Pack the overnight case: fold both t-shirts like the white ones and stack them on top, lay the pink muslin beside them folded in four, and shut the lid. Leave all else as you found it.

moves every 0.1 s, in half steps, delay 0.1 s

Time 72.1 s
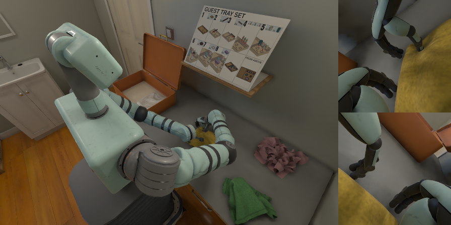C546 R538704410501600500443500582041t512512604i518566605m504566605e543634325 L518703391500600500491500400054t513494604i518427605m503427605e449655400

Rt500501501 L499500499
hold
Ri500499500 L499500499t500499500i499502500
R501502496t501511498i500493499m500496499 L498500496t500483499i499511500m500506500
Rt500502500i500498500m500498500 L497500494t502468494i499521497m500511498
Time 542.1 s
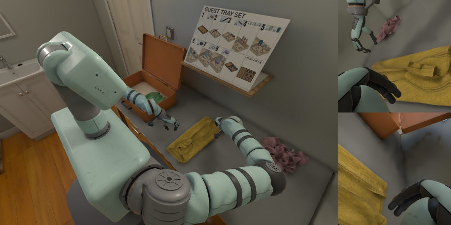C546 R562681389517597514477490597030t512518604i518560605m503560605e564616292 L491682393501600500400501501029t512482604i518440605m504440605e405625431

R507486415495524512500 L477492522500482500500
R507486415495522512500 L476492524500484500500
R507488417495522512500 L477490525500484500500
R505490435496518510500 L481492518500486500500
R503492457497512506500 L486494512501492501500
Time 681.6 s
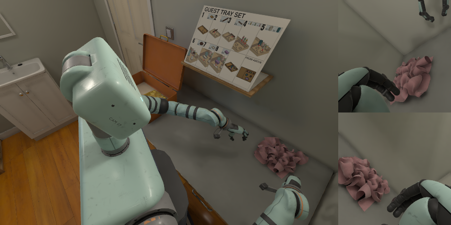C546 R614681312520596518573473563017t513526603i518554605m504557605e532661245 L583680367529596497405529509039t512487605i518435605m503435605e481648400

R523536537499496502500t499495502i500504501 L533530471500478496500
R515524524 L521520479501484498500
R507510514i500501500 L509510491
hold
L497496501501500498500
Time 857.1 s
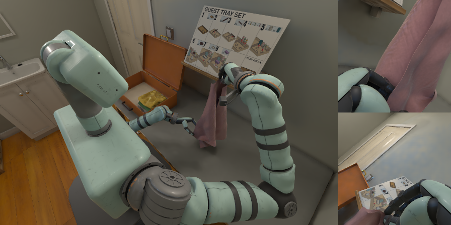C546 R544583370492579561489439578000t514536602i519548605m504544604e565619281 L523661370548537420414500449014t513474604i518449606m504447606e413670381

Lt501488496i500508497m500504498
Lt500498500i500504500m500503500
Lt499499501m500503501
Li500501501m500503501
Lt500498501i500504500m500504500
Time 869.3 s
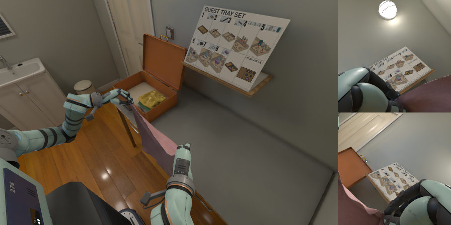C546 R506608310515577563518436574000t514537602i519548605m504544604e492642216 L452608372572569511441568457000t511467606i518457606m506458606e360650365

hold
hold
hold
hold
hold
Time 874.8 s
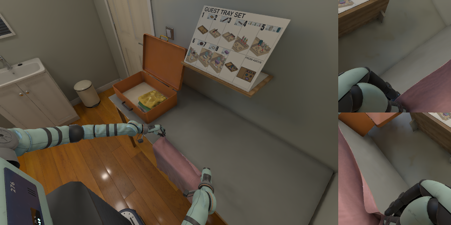C546 R533698330512592536531462587000t513536603i517547606m504543604e481653234 L478698394550586496421544456000t512467606i518457606m506458606e371649365

hold
hold
hold
hold
hold
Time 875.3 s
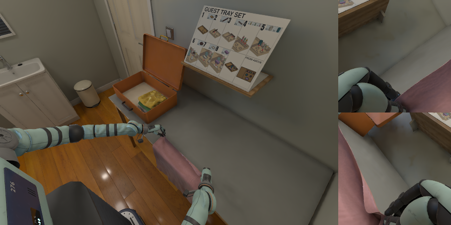C546 R533698330512592536531462587000t513536603i517547606m504543604e481653234 L478698394550586496421544456000t512467606i518457606m506458606e371649365

B503500500
B510499500
B520499500
R503502503499500502500 B531498500
B540498499
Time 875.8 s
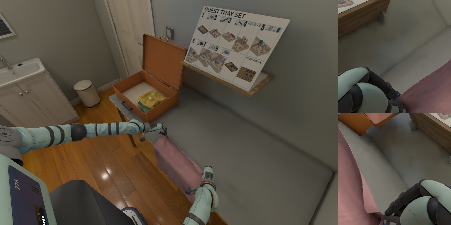C546 R539697334512592536531462587000t513536603i517547606m504543604e488653240 L484697398551586497422544456000t512467606i518457606m506458606e378649370

B547497499
B553497500
B558497500
B561496499
B561496499
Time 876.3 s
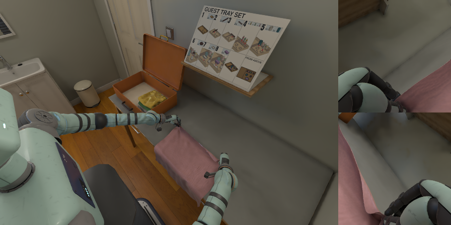C546 R563698352512593536531462587000t513536603i517547606m504543604e511653258 L509698417550586496421544457000t512467606i518457606m506458606e402649388

B560497499
B558497499
B554497500
B548497500
B540497500
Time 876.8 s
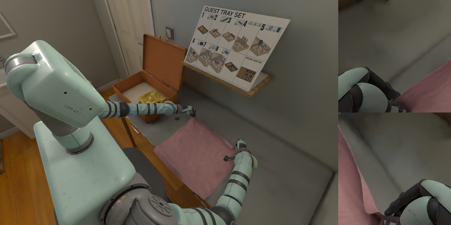C546 R586698370512593535531463587000t513536603i517547606m504543604e531653273 L532698434550587496421543457000t512467606i518457606m506458606e422649403

B531498499
B521499499
B511499500
hold
hold
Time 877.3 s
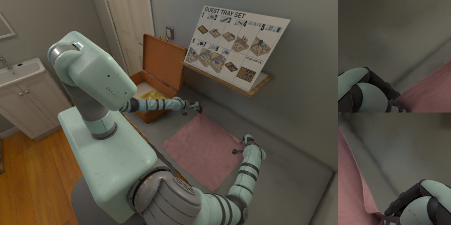C546 R597698377512593535531463587000t513536603i517547606m504543604e543653281 L542698442550587496421543457000t512467606i518457606m506458606e433649412

hold
hold
hold
hold
hold
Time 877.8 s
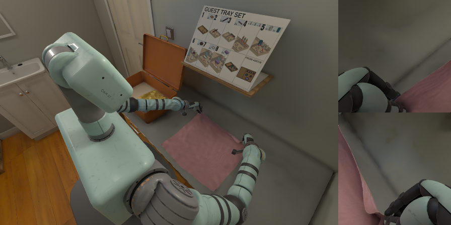C546 R596698377512593535531463587000t513536603i517547606m504543604e543653282 L542698441550586496421544457000t512467606i518457606m506458606e434649413

hold
R492484493495498496500 L494482492503502505500
R488472490491494495500 L490470487505502512500
R482462487487490494500 L487460481508502518500
R477458483482490490500 L483454477510504522500
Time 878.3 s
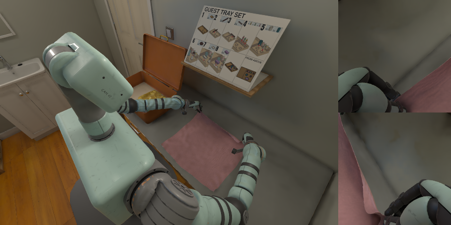C546 R595694375513594532528466590000t513536603i517547606m504543604e544653280 L540694439544590498418540459000t512467606i518457606m506458606e432650412

R476458479481490489500 L477454475512504523500
R476460476481490491500 L475460473510502525500
R471464475486492498500 L474462472504502520500
R471468472489496506500 L471464470498502514500
R469468471489498509500 L465468467492500512500
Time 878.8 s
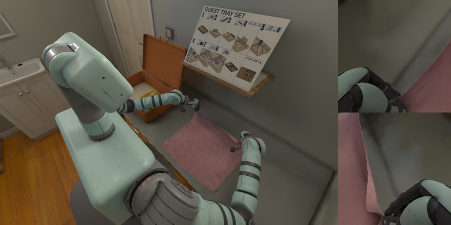C546 R588684369517597518518479596000t513536603i517547606m504543604e546652274 L533684432526596504411526463000t511467606i518457606m506458606e428650412

R469468468491498511500 L463470466490500512500
R466472466491500511500 L462474462490502512500
R465476464490500512500 L460478460491500511500
R466482466491500513500 L460482460491500511500
R468488467492500512500 L462488462490500512500
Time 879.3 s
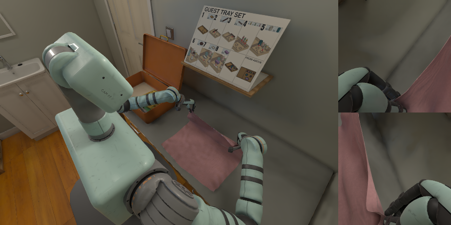C546 R579678360508599509519490598000t513536603i517547606m504543604e548650266 L523677422516599496409513461000t511467606i518457606m506458607e422650414

R466494468491500511500 L462494462490500512500
R465498467491500511500e496500480 L460498460491502511500
R466500466492498509500e493502478 L459502462491502508500
R466502466492498509500 L459502462491500508500
R466502468492500509500 L459504459492500509500
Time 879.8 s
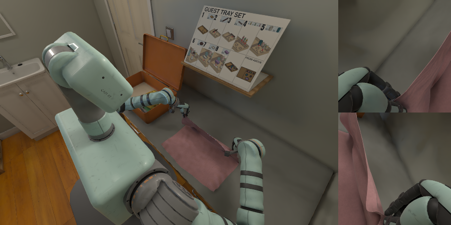C546 R569677350498600501519500598000t513536603i517547606m504543604e547649258 L511677411506599487408501461000t511467606i518457606m506458607e414650413

R468504467492500509500 L460504460492500509500
R469506468492500509500 L460506460492500509500
R469506471492500509500 L462506462492500509500
R469508471493500508500 L462508465493500508500
R471512470493500508500 L462512465493500508500
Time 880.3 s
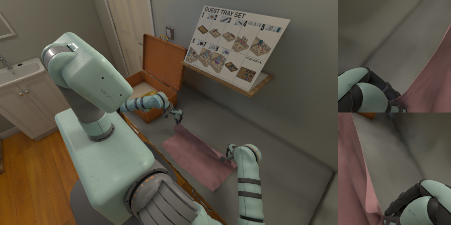C546 R560680341490599494520508598000t513536603i517547606m504543604e546649251 L500679400499598481408491461000t511467606i518457606m506458607e408651411

R472518471493500508500 L463518463493502508500
R473522474495500506500 L463522463493502508500
R473526474495500506500e479512482 L463526466495500506500
R474528475495500506500 L466528468495500506500
R480522480496500505500 L473524474496500505500
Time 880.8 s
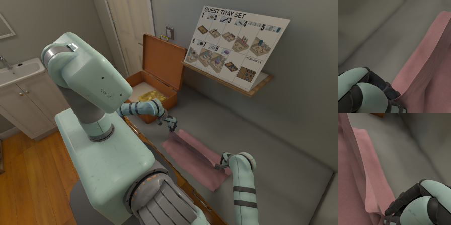C546 R553687334484598489519514597000t513536603i517547606m504543604e541651245 L490686390493597475409483462000t511467606i518457606m506458607e400654407

R488514487497500503500 L482514482497500503500
R492506493 L491506492
hold
L498498499
hold
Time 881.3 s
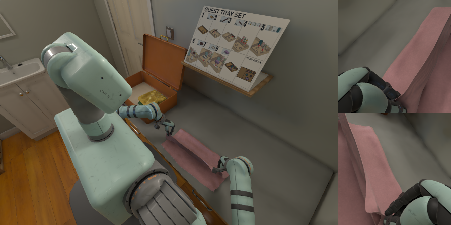C546 R551689332482598488519515597000t513536603i517547606m504543604e540651244 L488689388491596474409482462000t512467606i518457606m506458607e398654405

hold
hold
R497502495500498500500 L494502498500500503500
R494508492501496498500 L492508493500498506500
R491514489504494498500 L489514491499496507500e502510489
R488518487505494497500 L488518490498496509500e499512486
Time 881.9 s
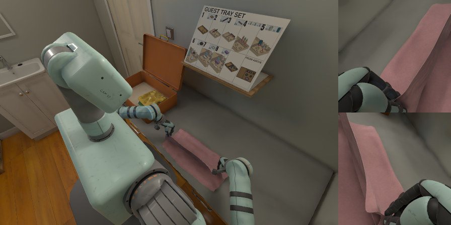C546 R550691331483598488517515598000t513536603i517547606m504543604e539651243 L487690387489596474410479461000t512467606i518457606m506458607e399655405

R486518485504494495500 L486520488498496509500
R485518487503494497500 L485520487498498509500
R485518487503496497500 L485520487499498507500
R486518485501498498500 L485520487
R486518485 L485518487
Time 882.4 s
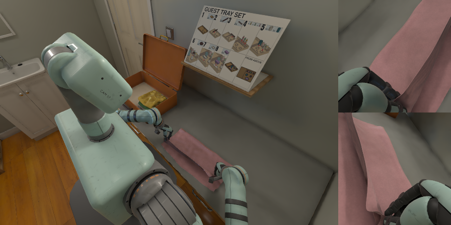C546 R546697328486599491512511599000t513536603i517547606m504543604e532654238 L483697383483594472413472459000t512467606i518457606m506458607e398658401

R486518485i500486494 L486518485
R486520485501500498500 L486518485501500498500
R488518487 L486518488503500497500
R489514491501500498500 L487514491503500497500
R494510495i496488495 L491508492503500497500
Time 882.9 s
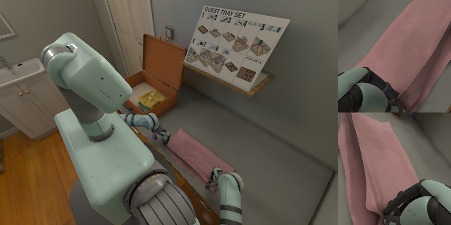C546 R543703324487599492512510599000t514537603i521546605m504543604e528655235 L480702380485595473413474459000t512467606i518457606m506458607e393659397

R495504496501500498500t501514494 L495504496
hold
hold
R500498500i498487494
Rm500496498 L500496500501500498500
R498500499505498497500e487506497 L500496500504502498500
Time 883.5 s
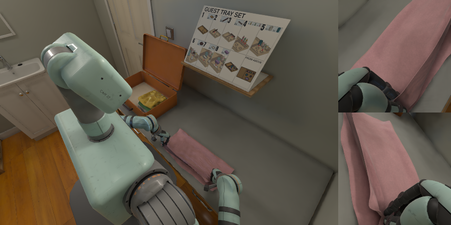C546 R543703324488599492512509599000t513537603i519547606m504543604e527655234 L479703380485595474412475459000t512467606i518457606m506458607e392659396

R498500499509496492500t502514494e478506492 L500498500508502499500
R498502496512496489500 L500500500513502498500
R498504496515496486500 L500500500515502497500i498516493
R497504497515496486500t501510496i498490496m500498499 L500498497515502497500t503481493i499512495m498506496
R498502496512496489500t500500499i499497498m500503500 L500496497513502498500t501490497i499506498m498503498
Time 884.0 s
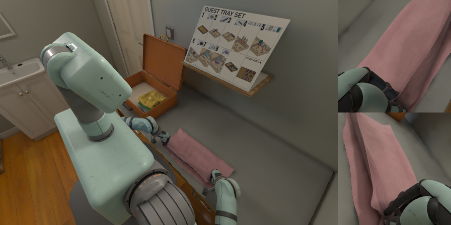C546 R543704324495600501510499600000t513537603i519547606m504543604e521656232 L480704380487598483411481458000t512467606i518457606m506458606e392660394

R500502497508498494500t500493501i499502499m500506501 L498498499508502499500t501502499i499495500m499495499
R500500497t500493502i499501500 L496500499t501498498i499500499m499499499
R500498497t499490502i499505500m500507501 L496498499501500498500t501503498i500492500m499494499
R500498494t499490502 L496498499t501498498i500497499m499499500
R498500493t499488501i500505500m500505501 L494498498501500498500t501504498i500492497m499494499
